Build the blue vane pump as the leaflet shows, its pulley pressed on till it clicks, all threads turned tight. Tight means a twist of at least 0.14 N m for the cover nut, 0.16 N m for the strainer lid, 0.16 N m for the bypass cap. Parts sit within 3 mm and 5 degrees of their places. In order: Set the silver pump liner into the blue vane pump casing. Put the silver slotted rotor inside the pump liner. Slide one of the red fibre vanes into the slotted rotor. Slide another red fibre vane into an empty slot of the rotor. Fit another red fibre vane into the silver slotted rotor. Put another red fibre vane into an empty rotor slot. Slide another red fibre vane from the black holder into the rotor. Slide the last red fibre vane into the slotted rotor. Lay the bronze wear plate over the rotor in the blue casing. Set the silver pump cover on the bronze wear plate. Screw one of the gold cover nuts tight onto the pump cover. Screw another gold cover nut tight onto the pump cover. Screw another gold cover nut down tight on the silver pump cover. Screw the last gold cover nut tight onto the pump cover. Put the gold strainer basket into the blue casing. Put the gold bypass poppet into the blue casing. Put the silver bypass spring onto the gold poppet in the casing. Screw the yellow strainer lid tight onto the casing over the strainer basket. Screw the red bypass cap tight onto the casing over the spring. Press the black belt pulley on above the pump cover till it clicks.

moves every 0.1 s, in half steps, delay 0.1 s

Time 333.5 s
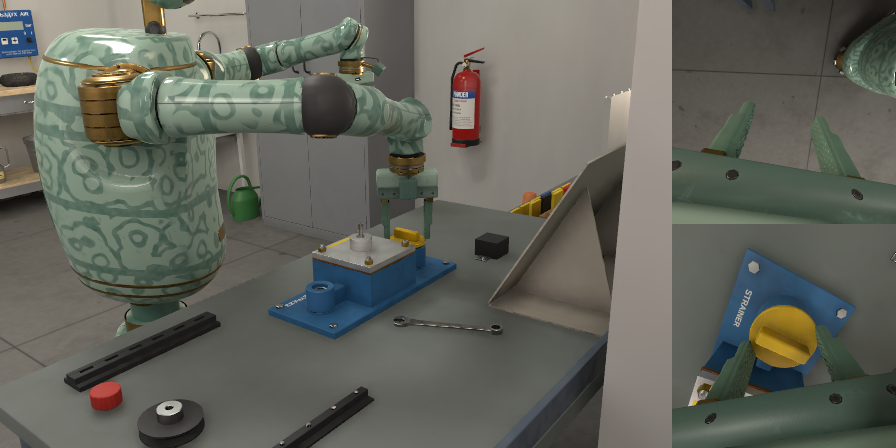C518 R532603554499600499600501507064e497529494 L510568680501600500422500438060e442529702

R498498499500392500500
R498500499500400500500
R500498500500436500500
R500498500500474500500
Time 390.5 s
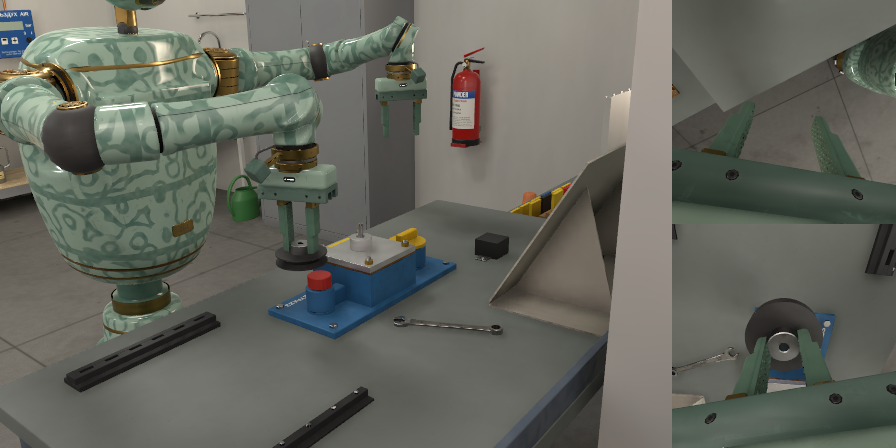C518 R486584495499600499407499537029e419533471 L537568639501600500401500485060e489529691

R555472589501486498500
R554474590501486498500
R554480590500486500500
R555488589500488500500
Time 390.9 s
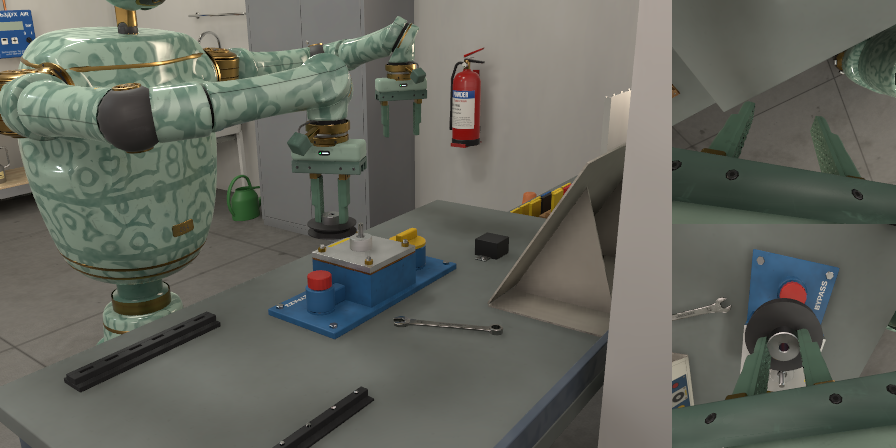C518 R498579513499600499404499527029e433529485 L537568639501600500401500485060e489529691

R546496574500490497500
R533502556500492497500
R518502529
R505500509
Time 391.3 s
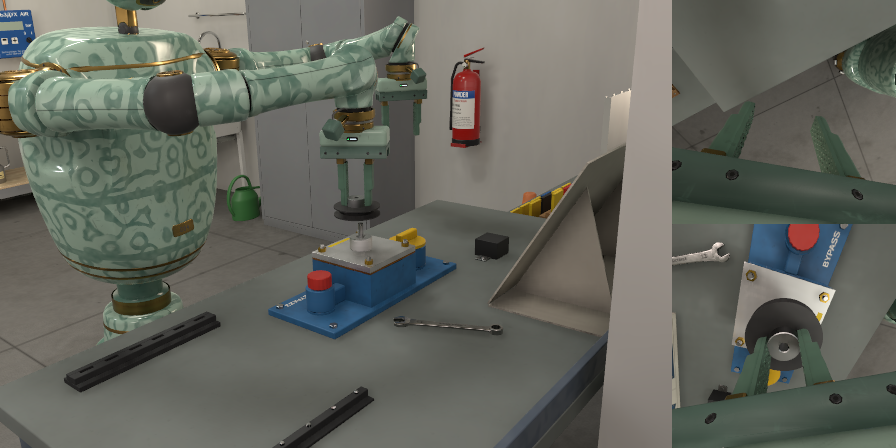C518 R508578529499600499402499520029e443527501 L537568639501600500401500485060e489529691

hold
hold
hold
hold
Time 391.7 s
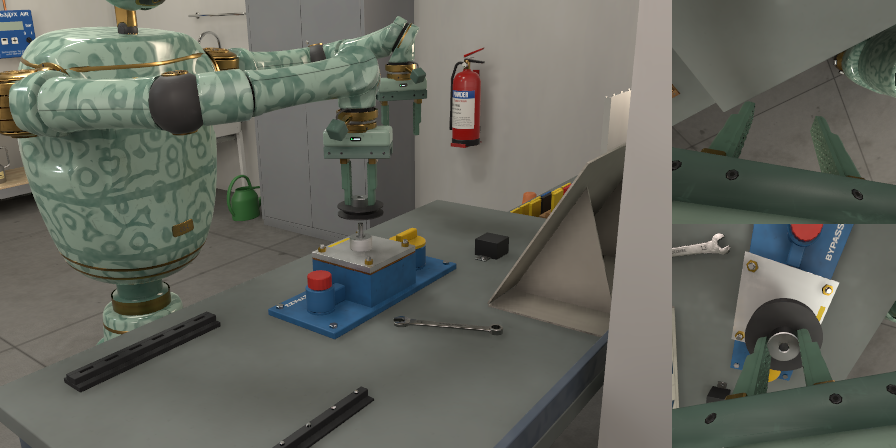C518 R509578530500600499402500519029e443527503 L537568639501600500401500485060e489529691

hold
R496498499
hold
hold
R500496500
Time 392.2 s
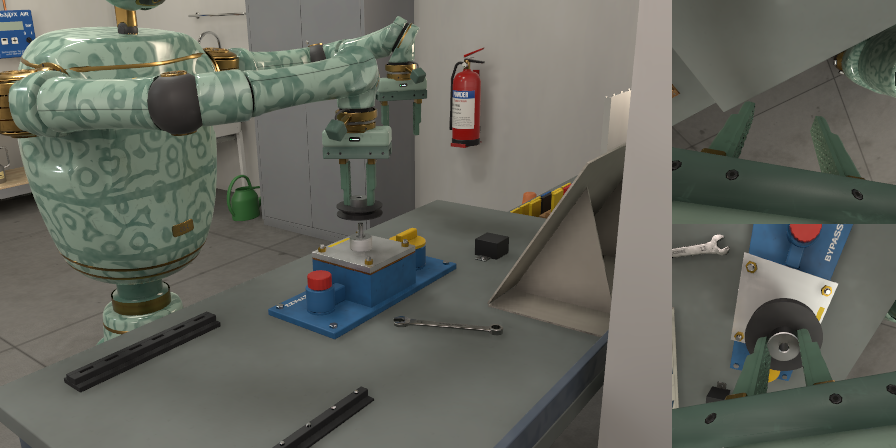C518 R509578530500600499402500519029e443527502 L537568639500600500401500485060e489529691

R500498500
R500504500500498500500
R499510502
R499518502
